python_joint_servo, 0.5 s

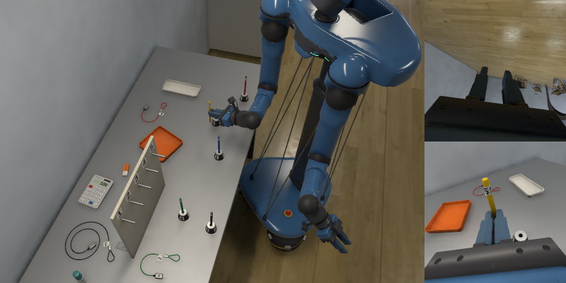R joints -44 -9 123 -76 -110 -108, 391 -201 135, 46 -82 -34, -87 -49 -1, 7. L joints 41 -2 120 -51 -96 65, 241 586 96, -37 70 -61, -86 -50 -6, 30. Torso joints 668. Base. Camera 898 853 1476, -26 -54 -80, -89 46 -2
right.servo_j([-0.760, -0.157, 2.142, -1.330, -1.923, -1.892])
right.gripper.move(0.007)
left.servo_j([0.722, -0.035, 2.086, -0.886, -1.684, 1.127])
left.gripper.move(0.030)
torso.move(0.668)
base.move(0.000, 0.000, 0.000)

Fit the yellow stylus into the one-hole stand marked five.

right.servo_j([-0.802, -0.270, 2.229, -1.333, -1.953, -1.855])
right.gripper.move(0.000)
